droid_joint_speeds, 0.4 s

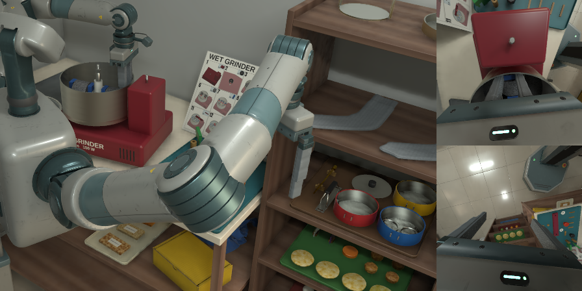R joints -2 122 29 108 -51 102 -149, 402 -451 385, 0 0 -100, 0 100 0, 128. L joints 127 62 -115 118 -71 89 2, 492 351 194, 0 -1 -100, -77 -64 1, 30. Torso joints 623. Base. Camera -260 -1080 1012, 54 66 -53, 80 -60 7

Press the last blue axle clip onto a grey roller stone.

[0.00, -0.01, 0.00, 0.01, 0.00, 0.00, 0.00, 0.00, 0.00, 0.00, 0.00, 0.01, 0.00, 0.00, 0.01, 0.87, 0.002, 0.000, 0.000, 0.000]
